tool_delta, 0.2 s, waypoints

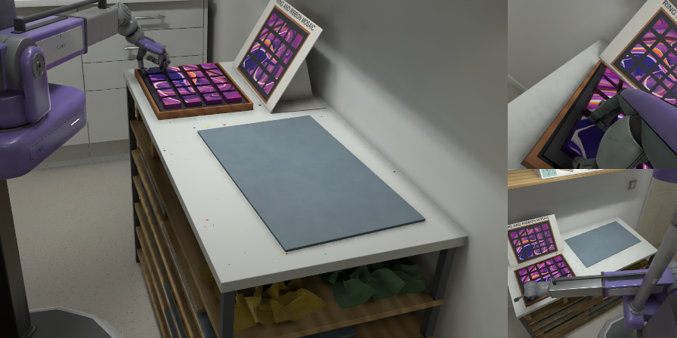R -302 791 2013, 0 100 0, 94 0 34, 45, tips 15 16 122, 24 75 123, 6 76 123, -8 29 64, -17 31 56. Base. Camera 827, 3 50 87, 100 -5 0

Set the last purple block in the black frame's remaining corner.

R500500502500500500485t501512498i499493499m500494498r500500499l500500501
